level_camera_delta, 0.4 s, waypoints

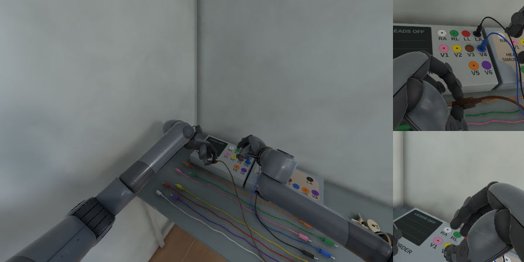R 174 457 465, -36 84 41, 36 -28 89, 23, tips 17 27 124, 25 66 124, 6 66 124, -13 40 67. L 66 520 460, 47 70 -53, -42 -35 -84, 0, tips 16 -34 108, 25 -57 110, 6 -45 63, -14 -43 57. Base. Camera 667, 0 61 80, 100 0 0

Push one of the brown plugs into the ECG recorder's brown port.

R448493465516497521499t500500500i500501500m500501500r500500499 L509497504501499500501t502492496i500508495m500500501r500500500 B500500501
